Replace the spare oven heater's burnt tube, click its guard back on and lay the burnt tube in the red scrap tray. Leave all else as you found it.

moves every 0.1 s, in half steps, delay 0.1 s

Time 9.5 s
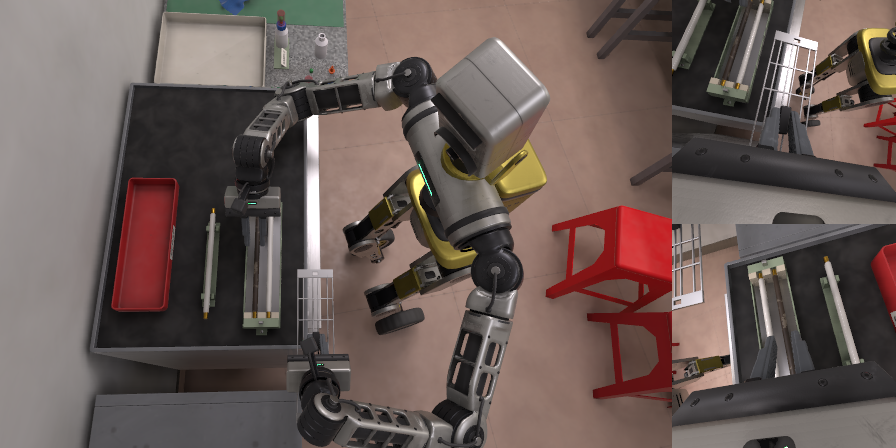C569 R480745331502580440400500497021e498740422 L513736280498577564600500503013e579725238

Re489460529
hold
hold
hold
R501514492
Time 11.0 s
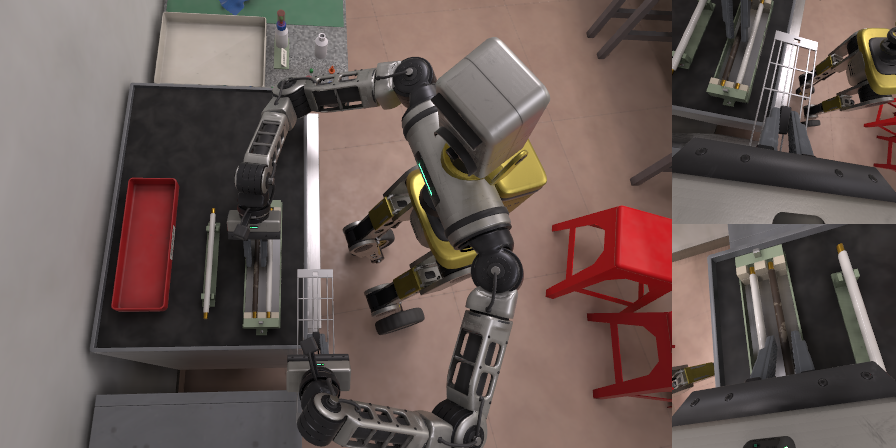C569 R480759322502580440400500497021e497738421 L513736280498577564600500503013e579725238

R500500500500500500487
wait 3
R500500500500500500497
R500500500500500500497
R500500500500500500497
R500500500500500500497
R500500500500500500497
R500492500500500500497
R500480500500500500497
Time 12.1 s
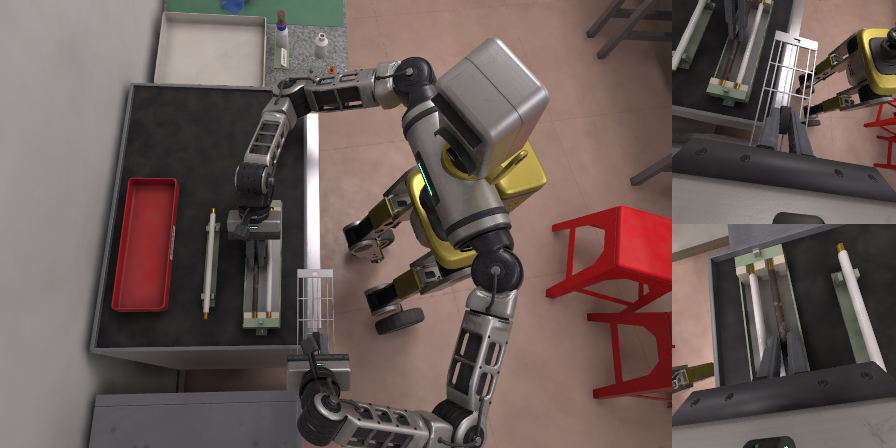C569 R480759322502580440400500497011e497738421 L513736280498577564600500503013e579725238

R498458502500500500497
R495432509500500500497
R484436532500500500497
R468466567500500500497
R455492589500500500497
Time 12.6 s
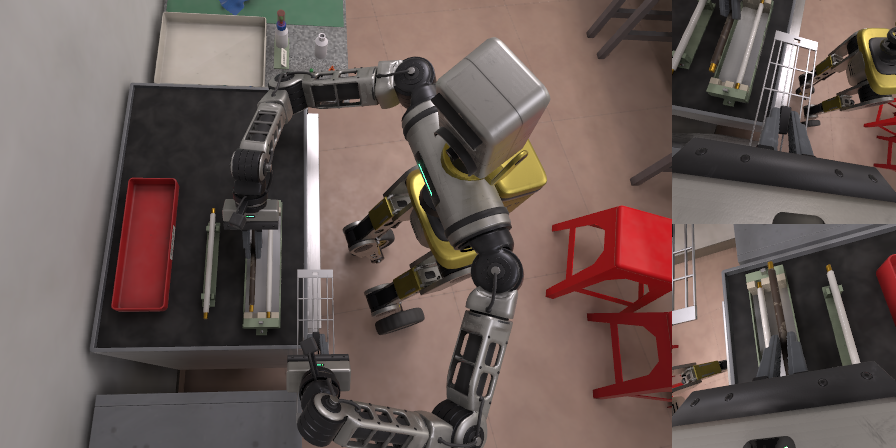C569 R478746326502580440400500497011e495732422 L513736280498577564600500503013e579725238

R450502595500500500497
R455516587500500500497
R463536574500500500497
R474552551500500500497
R487564521500500500497
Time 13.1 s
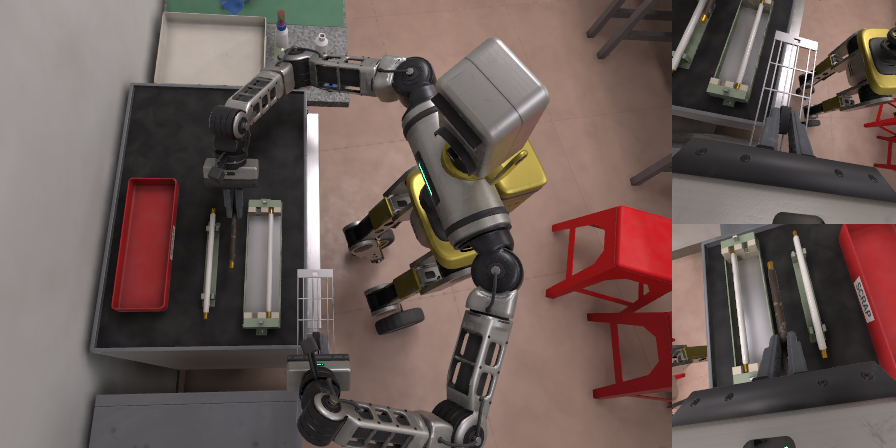C569 R465751351502580440400500497011e500733442 L513736280498577564600500503013e579725238

R498560504502500500497
R500544500502500500497
R500526500
R500512500500500500497
R500504500500500500497
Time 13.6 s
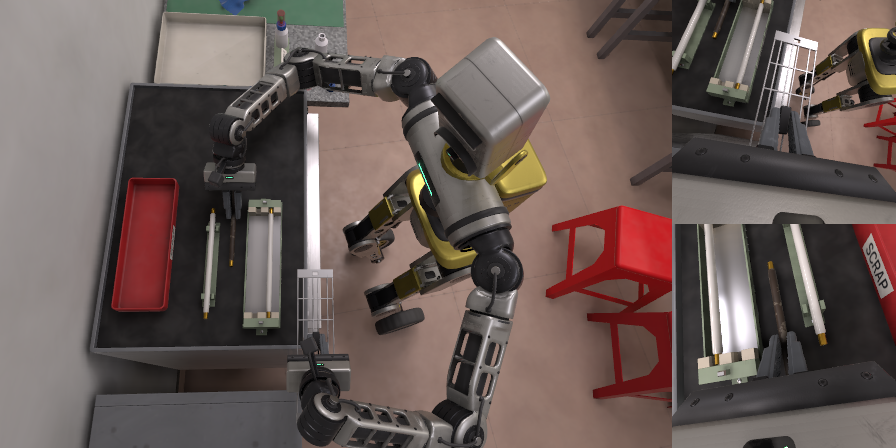C569 R464763352502580440400500497011e503737443 L513736280498577564600500503013e579725238

hold
hold
R500502500500500500515
hold
hold
hold
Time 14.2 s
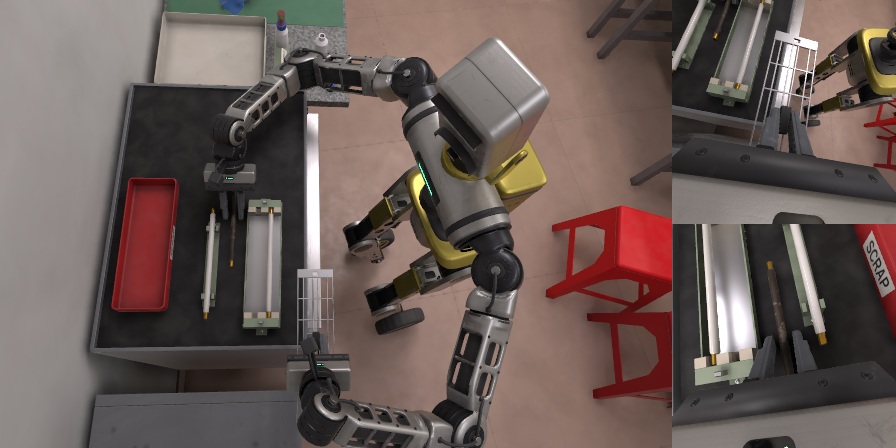C569 R464763352502580440400500497025e503737443 L513736280498577564600500503013e579725238

R502494498
R502482498
R498460496
R497438494
R485432474498500504500
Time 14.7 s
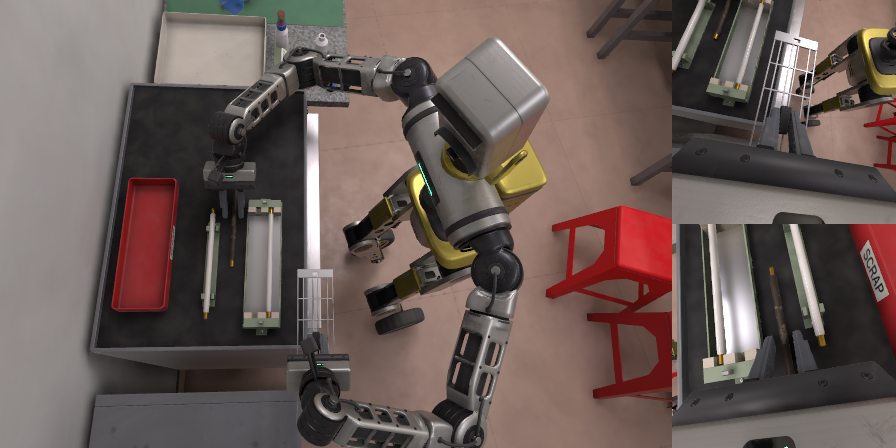C569 R464757352502580440400500497026e501734441 L513736280498577564600500503013e579725238

R468444444495500507500
R461464425495500509500
R459478423495500511500
R465486437495500509500
R477492459495500507500
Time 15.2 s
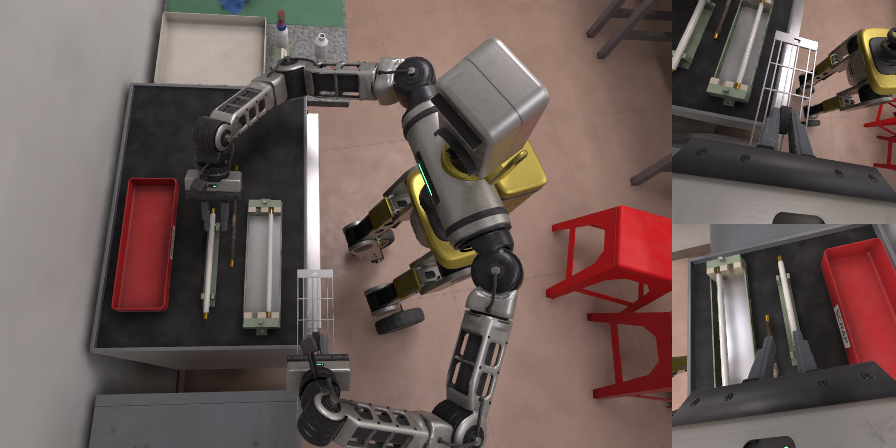C569 R456745337497578437400493497026e495730428 L513736280498577564600500503013e579725238

R486498478
hold
R500500498
hold
hold
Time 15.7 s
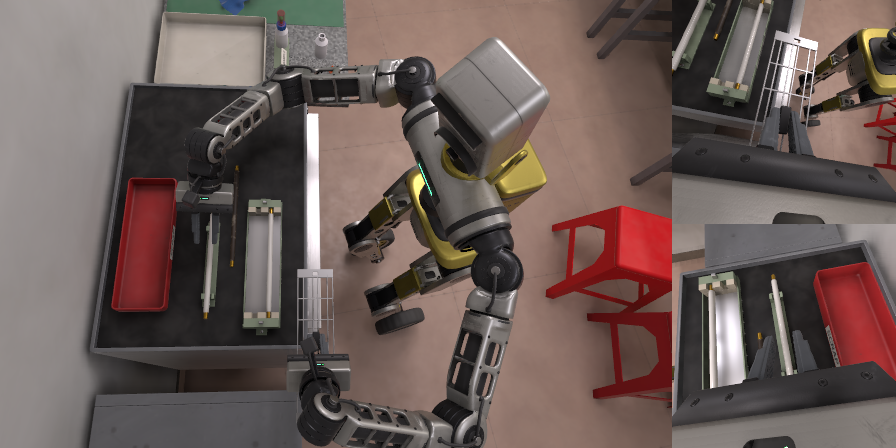C569 R453744331494576436401490497026e493729422 L513736280498577564600500503013e579725238

hold
R501516490
R500534480
R501546472
R500550470
R501546472
